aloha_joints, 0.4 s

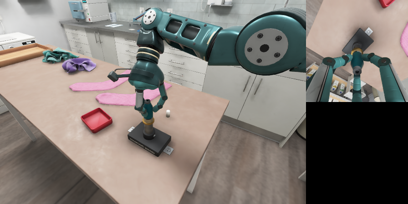R joints 15 71 26 39 -109 79, 649 -87 156, -1 0 -100, 9 -100 0, 27, tips 0 -22 153, 19 11 153, -18 11 152. Torso joints 845. Base. Camera 442 226 460, 41 -69 -60, -86 -50 -2
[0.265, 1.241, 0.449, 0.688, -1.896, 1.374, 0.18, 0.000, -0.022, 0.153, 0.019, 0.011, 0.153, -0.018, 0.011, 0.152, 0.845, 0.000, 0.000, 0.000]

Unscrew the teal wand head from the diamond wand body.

[0.270, 1.141, 0.675, 0.723, -1.889, 1.585, 0.23, 0.000, -0.026, 0.152, 0.024, 0.013, 0.152, -0.023, 0.013, 0.151, 0.845, 0.000, 0.000, 0.000]
